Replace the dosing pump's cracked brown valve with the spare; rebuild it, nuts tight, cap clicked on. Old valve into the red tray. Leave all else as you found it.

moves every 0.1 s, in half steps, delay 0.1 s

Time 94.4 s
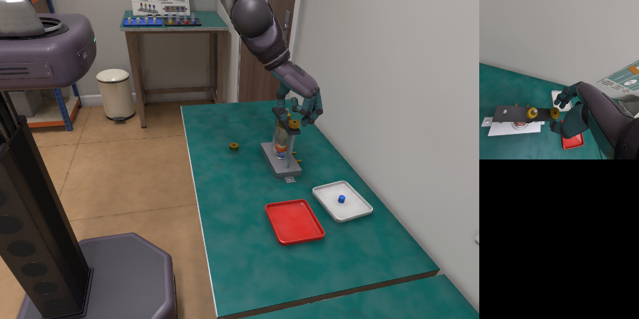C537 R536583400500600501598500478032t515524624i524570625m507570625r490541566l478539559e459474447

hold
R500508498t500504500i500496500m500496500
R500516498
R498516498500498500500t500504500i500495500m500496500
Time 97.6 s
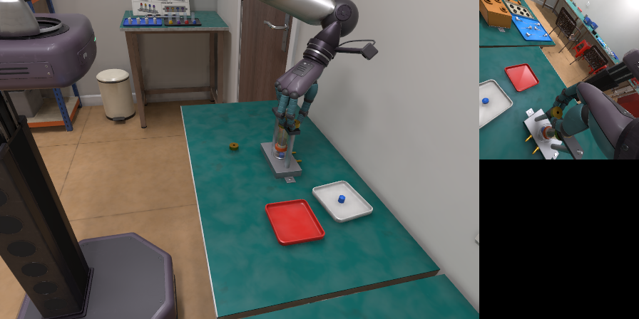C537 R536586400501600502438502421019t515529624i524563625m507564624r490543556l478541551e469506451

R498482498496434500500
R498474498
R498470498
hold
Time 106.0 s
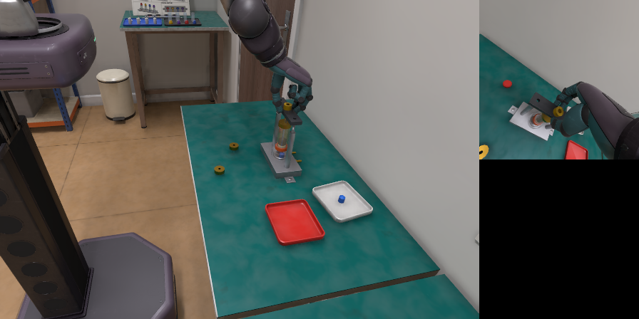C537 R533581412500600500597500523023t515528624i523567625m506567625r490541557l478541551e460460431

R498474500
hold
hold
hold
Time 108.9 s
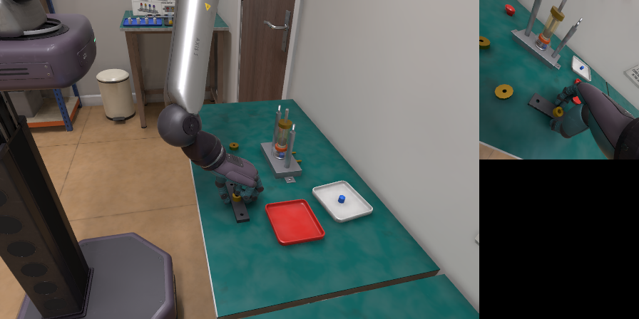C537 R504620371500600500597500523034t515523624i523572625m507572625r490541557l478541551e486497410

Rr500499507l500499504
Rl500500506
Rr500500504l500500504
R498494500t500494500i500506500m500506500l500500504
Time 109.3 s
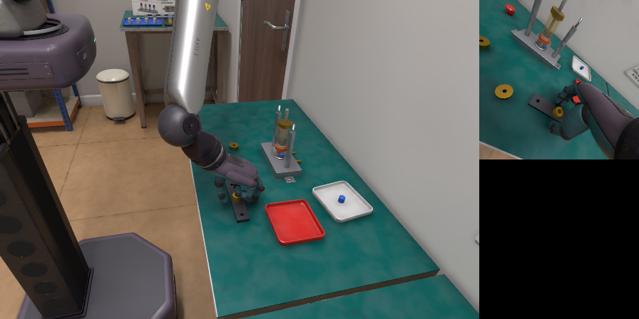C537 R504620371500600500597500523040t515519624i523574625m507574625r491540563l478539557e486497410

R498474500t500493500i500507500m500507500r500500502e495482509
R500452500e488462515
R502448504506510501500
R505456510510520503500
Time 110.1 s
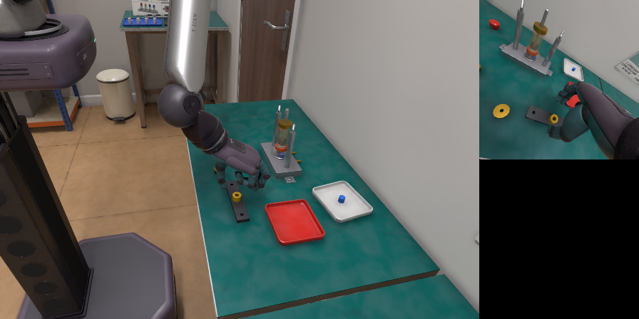C537 R506611374499600508600500508053t515512624i523581625m507581625r491540566l478539560e483488412

R511490525518534500500
R511490525518534498500
R511492527518536498500
R511494527518536498500
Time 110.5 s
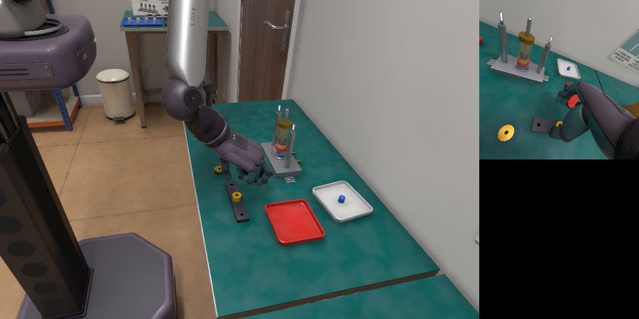C537 R508610378502598517599500490053t515512624i523581625m507581625r491540566l478539560e481483411

R513494527518534496500
R511494527518534496500e495492513
R511494527517534494500
R511494527517534494500
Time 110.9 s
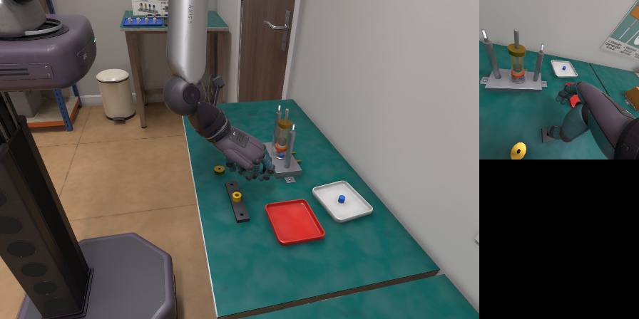C537 R510609383508596526596500471053t515512624i523581625m507581625r491540566l478539560e480481412

R511496527515534492500
R509496527515534492500
R509496529515534490500
R509496529515536490500
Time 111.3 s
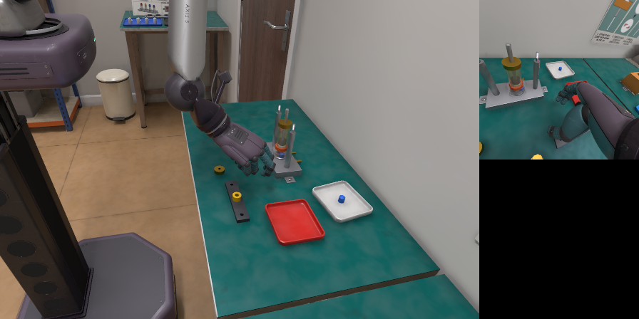C537 R512608388518593532588500452053t515512624i523581625m507581625r491540566l478539560e479480415

R511498529515536490500
R509498529515534490500
R509498529513534489500
R509498529513534489500
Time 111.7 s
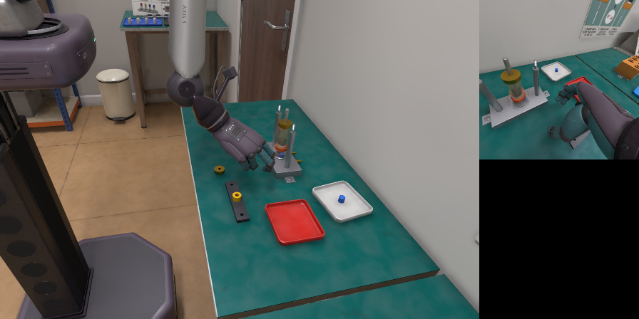C537 R515607393529589535577500436053t515512624i523581625m507581625r491540566l478539560e478481419

R509498529513536487500
R509498529513536487500e489510545
R509498529511534487500e487512550
R509498531511534487500
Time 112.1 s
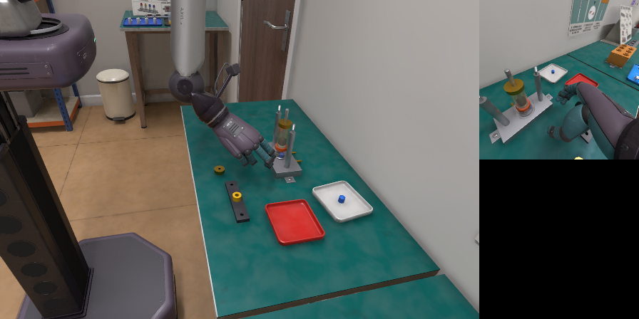C537 R517607397540585535565500424054t515512624i523581625m507581625r491540566l478539560e477482423

R509500531510534485500
R511500531510534485500
R511500531508536483500
R509500531508536483500
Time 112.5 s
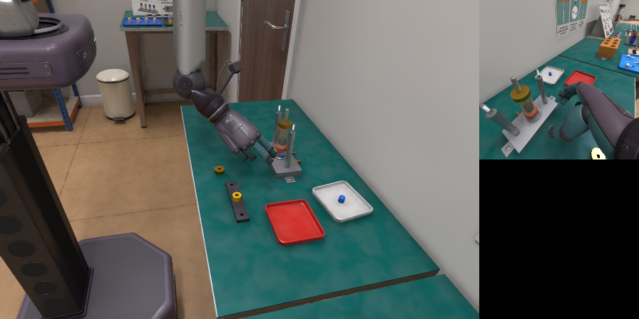C537 R519607402553579531550500414054t515512624i523581625m507581625r491540566l478539560e475484431

R509500531506536483500
R509500531506534483500
R509498533506534483500
R509500529505532485500
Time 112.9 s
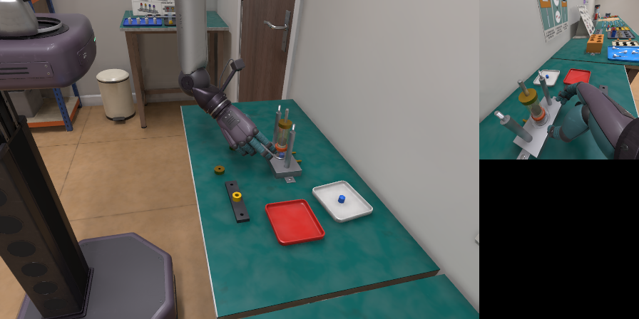C537 R522607407566572521531499405054t515512624i523581625m507581625r491540566l478539560e472487440

R506500521505524489500
hold
hold
hold
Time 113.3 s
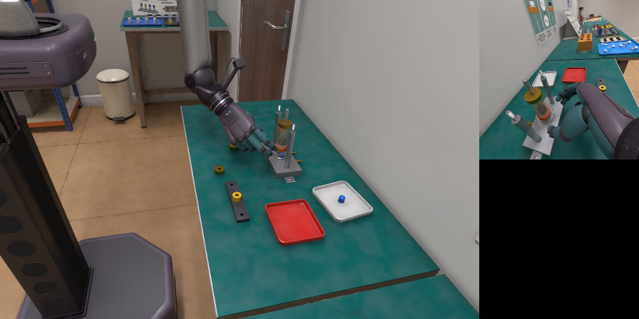C537 R523607410571569515521500402054t515512624i523581625m507581625r491540566l478539560e470488443

hold
hold
R508508501
R519516504
R529528505
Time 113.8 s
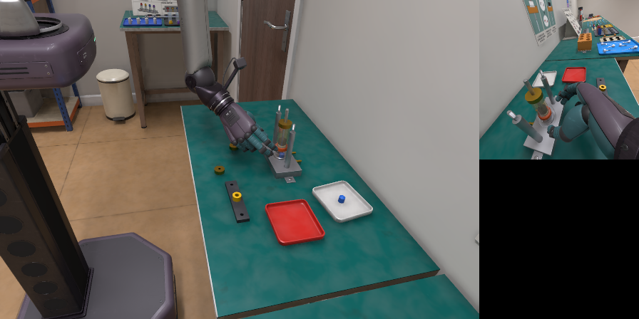C537 R524608410571568515521500402054t515512624i523581625m507581625r491540566l478539560e471489443

R535532506t500506500i500495500m500495500e509538505
R533532505
R527526505m500495500
R516516502t500504500i500496500m500495500
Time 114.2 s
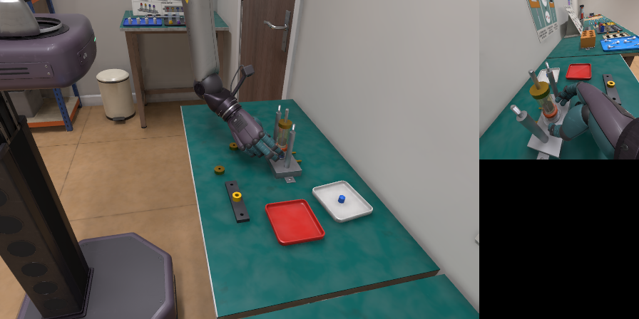C537 R529612411571568515520500402045t515517624i523577625m507577625r491540566l478539560e472493443

Rt500499500i500501500m500495500
Rm500498500
Rt501505499i500498500l501500499
R502496500t501511499i500495500m500497499r499500497l501500498
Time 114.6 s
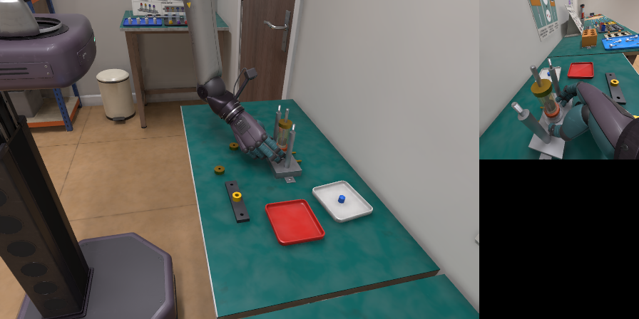C537 R530614412571568515520500402044t514517624i523578625m507574625r491540566l479539560e472495443

R500492500t501514498i500493499m499495498l501500497
R500484498m499494498r500500497
R500478498t502513498i499493499m500493498r500500497l501500498
R500472498t503513498l500500498
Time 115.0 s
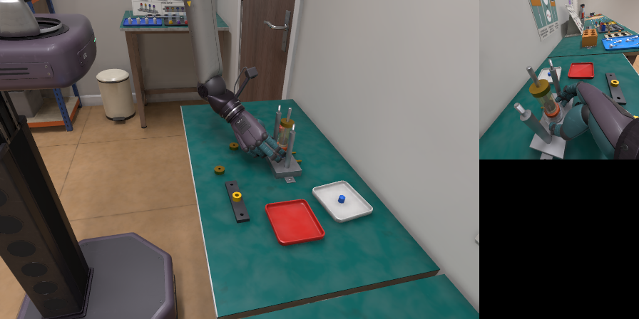C537 R530612412571569515521500402042t514518624i524577625m506574625r490540562l479540557e472494443

R498470498m500494499r500500497l500500498
R498470498
R498476498r500501497l500501498
hold
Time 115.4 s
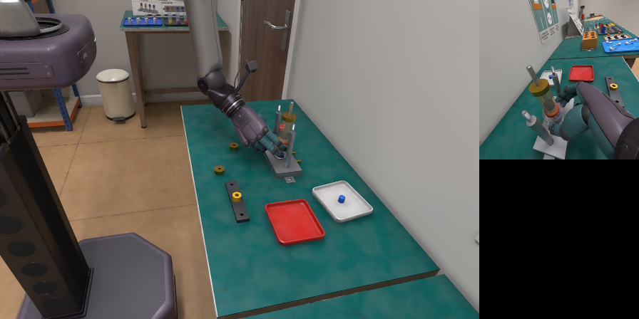C537 R530608412571569515521500402042t515518624i523577625m506574625r490540559l479540554e471489443

hold
Rt501513498r500501498l500501498
hold
hold
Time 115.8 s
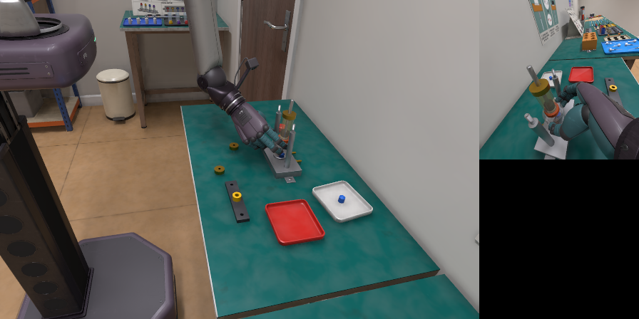C537 R530607412571569515521500402042t515518624i523577625m506574625r490541557l478541552e471489443

R489496495500500498500r499501499
R477496492
R461496488
R448498487
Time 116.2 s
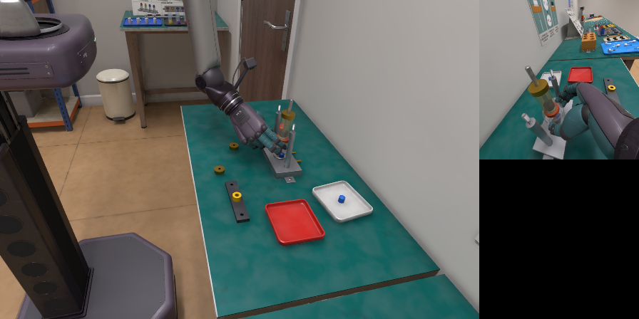C537 R529607411572568515520500402042t514518624i523577625m506574625r490542556l478542551e471489443

R437498491500500498500
R432498501
R436498525
R447498550
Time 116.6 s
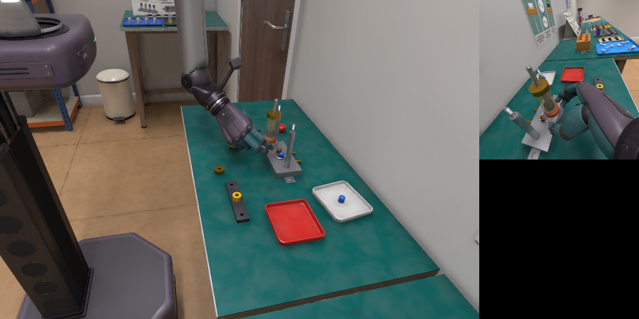C537 R518607411572568515521500402042t514518624i523577625m506574625r490542556l478542551e469488445

R460498575500500498500
R467498586
R474498593500500498500
R478500597
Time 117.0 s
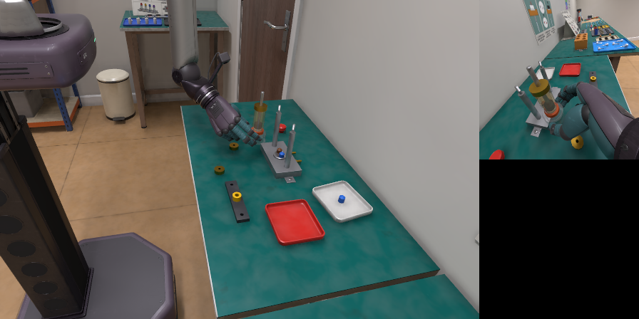C537 R512607424573567515521499402042t514518624i523577625m506574625r490542556l478542551e464488451

R486498598502500498500
R496500599502500498500e473508531
R508500596e477508527
R517506591
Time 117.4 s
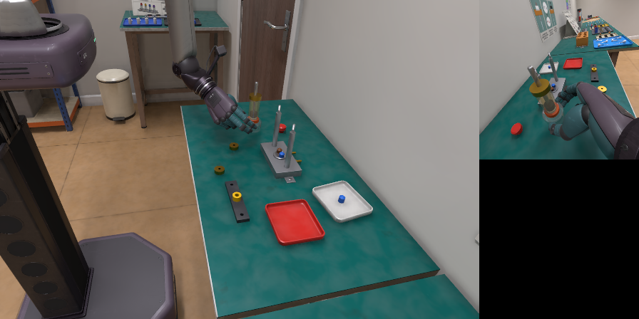C537 R512607439573566515520499402042t514518624i523577625m506574625r490542556l478542551e460488456

R520520576502500498500
R516534561
R510546537
R506548519
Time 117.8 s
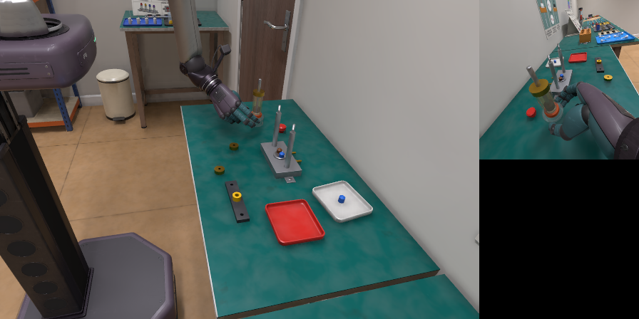C537 R515611450574566515520499402042t514518624i523577625m506574625r490542556l478542551e459494459

R501544508
R500536500t501510499i500495500m500496500r500501500
R498522498t500503500i500498500m500499500
Rt500499500i500501500m500501500r500499500
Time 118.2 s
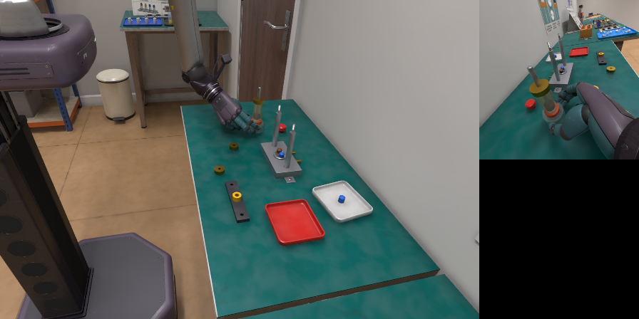C537 R515618451574566515520500402043t514518624i523577625m506574625r490543556l478542551e460500460

Rt500497500i500503500m500503500r500499500
Rt501495500i500505500m500505500
Rt501492500i500508500m500509500r500500503l500499501
Rt501494500i500504500r500499504l501498505
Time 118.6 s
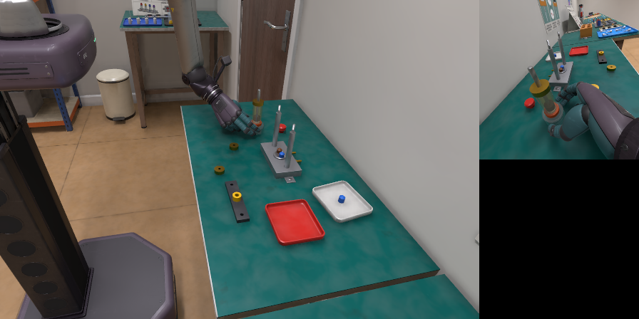C537 R515618451574566515520500402054t514512625i523583625m506580625r490542557l478541552e460501460

Rr500499507l500499504
hold
Rr500500504l500500502
hold
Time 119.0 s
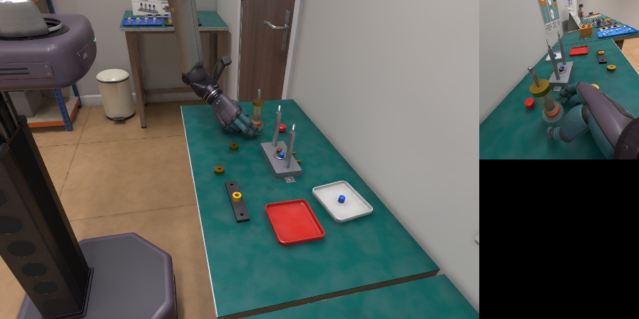C537 R515618451574566515520500402060t515509624i523584625m506584625r490541564l478540557e460501460

Rr500500502
Rl501500502
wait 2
R488490497l500499501
R477478494
R461464492
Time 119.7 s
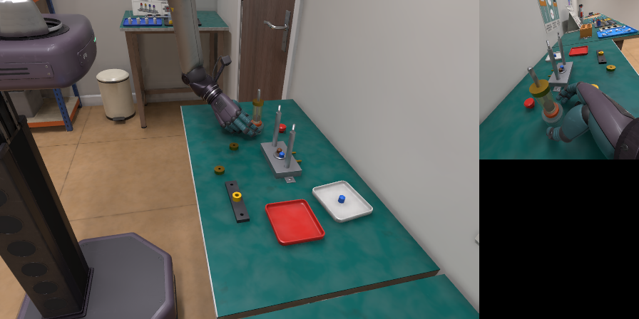C537 R514618451574566515520500402060t515509624i523584625m506584625r490540566l479539559e460501460

R451454489
R446452487
R448454487
R463468490
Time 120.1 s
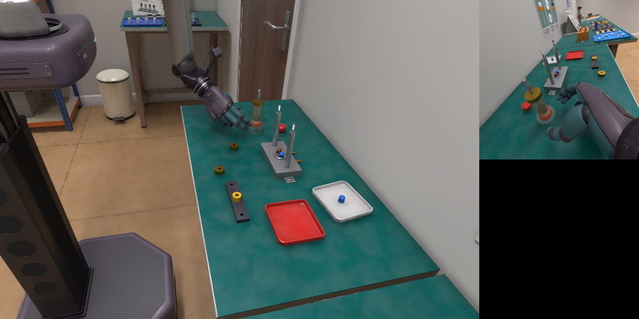C537 R507611450574566515521500402060t515509624i523584625m506584625r490540566l478539559e457494460

hold
hold
hold
hold
R500482496499490506500
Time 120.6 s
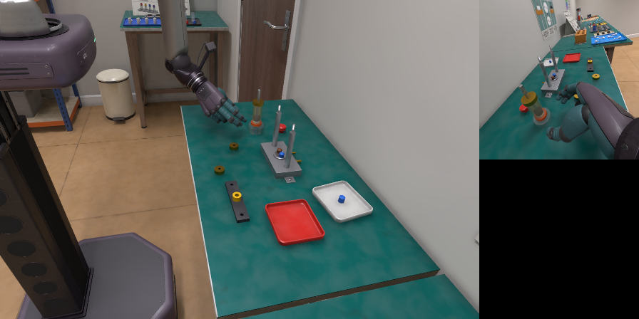C537 R504608449574566515520500402060t515509624i523584625m506584625r490540566l478539559e455490460

R501468494495480513500
R503456492494472517500
R505452489494468519500
R507450487494468519500
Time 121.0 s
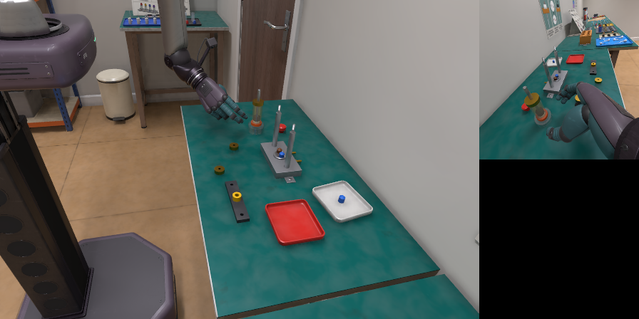C537 R504604449568570521530499405060t515509624i523584625m506584625r490540566l478539559e455482457

R510450485494468519500
R510452485492468519500
R512454481490468517500
R514454478490466517500
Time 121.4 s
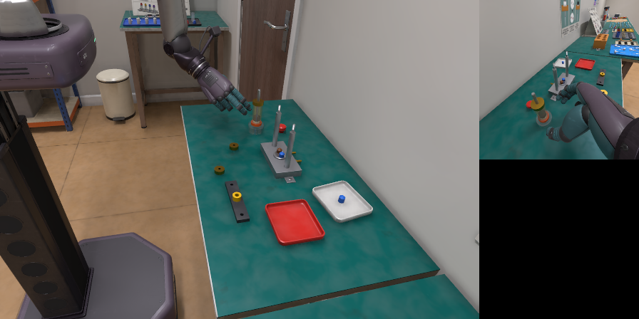C537 R505597447556578529546500411060t515509624i523584625m506584625r490540566l478539559e454471450

R516456478490466517500
R518458476490466517500
R517460474488468515500
R519460474488468515500
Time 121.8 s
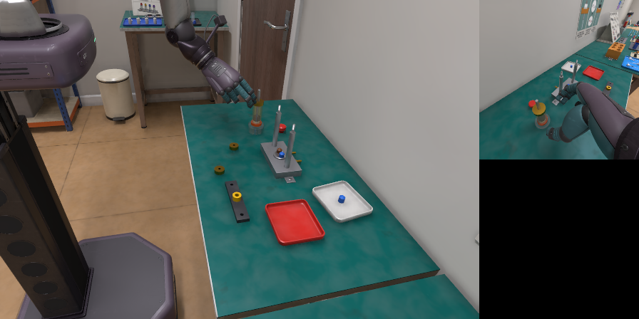C537 R507591445544583533560500420060t515509624i523584625m506584625r490540566l478539559e453464444

R521462472485468514500
R523464469485468514500
R523466467485468514500
R523468467485468514500
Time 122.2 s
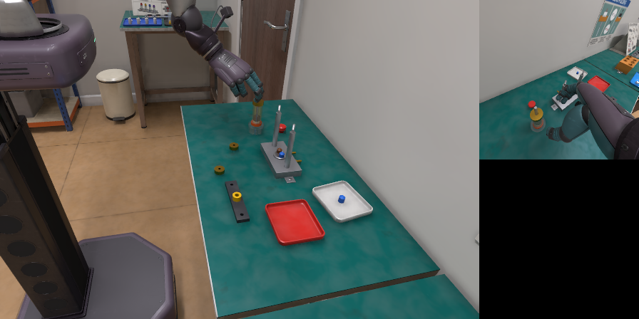C537 R510586441532589533573499432060t515509624i523584625m506584625r490540566l478539559e452456437

R525470467483468512500
R525472467483466512500
R527474465483466510500
R527476465483468510500
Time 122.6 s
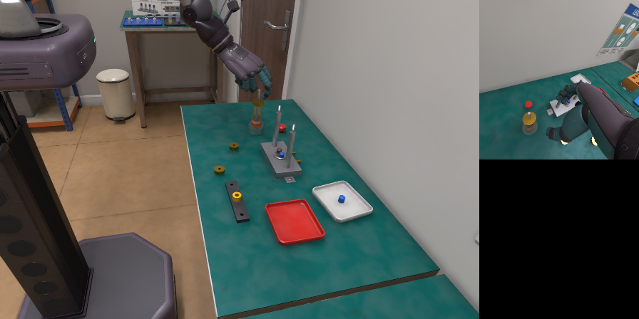C537 R514581436518594529585499448060t515509624i523584625m506584625r490540566l478539559e450450429

R526478463483468508500
R526480463483468508500
R526482463481468508500
R526484463481468506500
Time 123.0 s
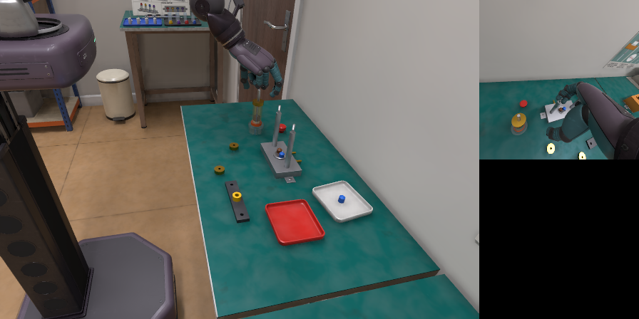C537 R518578430509597522593499463060t515509624i523584625m506584625r490540566l478539559e450448424

R527486465481468506500
R526488463480468504500
R528490463480468504500
R528494463480466504500
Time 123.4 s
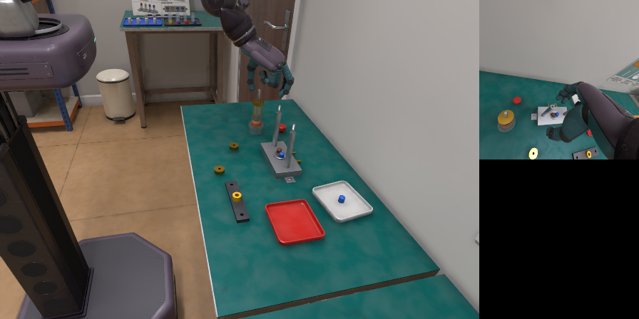C537 R522576425503599512598499480060t515509624i523584625m506584625r490540566l478539559e452448419

R529496465480466502500
R526500463480468502500
R526502463480468500500
R525508465480468498500
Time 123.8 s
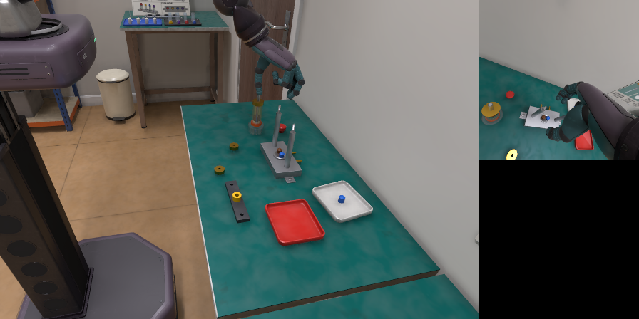C537 R527576419500600501600500498060t515509624i523584625m506584625r490540566l478539559e455448414

R523514465482468498500
R517524472482468498500
R514528478482468498500
R509522487486476497500
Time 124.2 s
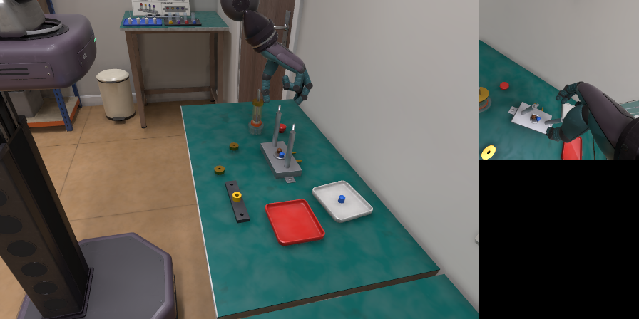C537 R530578414501600491599500516060t515509624i523584625m506584625r490540566l478539559e459451408

R503514494
hold
hold
hold
